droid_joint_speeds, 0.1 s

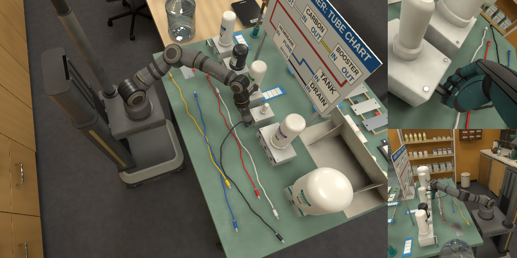R joints 164 -61 100 74 46 63 45, 523 -285 45, 14 14 -98, -7 -99 -15, 8, tips 12 30 104, 21 51 105, 5 50 105. Torso joints 391. Base. Camera 126 -673 1043, 14 39 -91, 94 -34 0

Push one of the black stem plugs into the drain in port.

[0.01, -0.02, 0.00, -0.06, 0.00, 0.03, 0.03, 1.00, 0.002, 0.042, -0.028, -0.007, -0.023, -0.004, 0.004, -0.023, -0.013, 0.000, 0.000, 0.000, 0.00]
